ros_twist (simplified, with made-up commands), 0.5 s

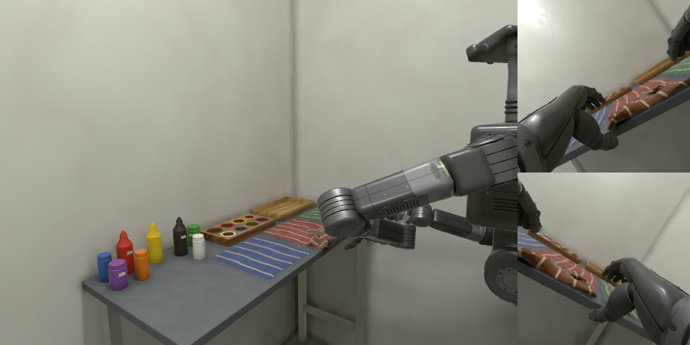R 469 -97 52, 71 19 -68, 68 9 73, 72, tips 15 3 125, 21 90 125, 4 90 125, -12 91 122, -28 92 108. L 445 96 52, 73 0 -68, -68 -8 -73, 72, tips 15 -3 124, 21 -91 125, 4 -91 125, -13 -91 122, -27 -93 108. Base. Camera -100 1028 448, 70 -70 -16, -71 -70 -3

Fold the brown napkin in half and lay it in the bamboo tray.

right_twist: {linear: {x: 0.021, y: -0.006, z: 0.037}, angular: {x: -0.04, y: 0.22, z: -0.03}}
right_gripper: {position: 0.073}
right_thumb: {thumb_x: 0.000, thumb_y: 0.000, thumb_z: 0.000}
right_index: {index_x: 0.000, index_y: 0.000, index_z: 0.000}
right_middle: {middle_x: 0.000, middle_y: 0.000, middle_z: 0.000}
right_ring: {ring_x: 0.000, ring_y: 0.000, ring_z: 0.000}
right_little: {little_x: 0.000, little_y: 0.000, little_z: 0.000}
left_twist: {linear: {x: 0.021, y: 0.011, z: 0.035}, angular: {x: 0.00, y: 0.21, z: 0.02}}
left_gripper: {position: 0.073}
left_thumb: {thumb_x: 0.000, thumb_y: 0.000, thumb_z: 0.000}
left_index: {index_x: 0.000, index_y: 0.000, index_z: 0.000}
left_middle: {middle_x: 0.000, middle_y: 0.000, middle_z: 0.000}
left_ring: {ring_x: 0.000, ring_y: 0.000, ring_z: 0.000}
left_little: {little_x: 0.000, little_y: 0.000, little_z: 0.000}
cmd_vel: {linear: {x: 0.000, y: 0.000}, angular: {z: 0.000}}
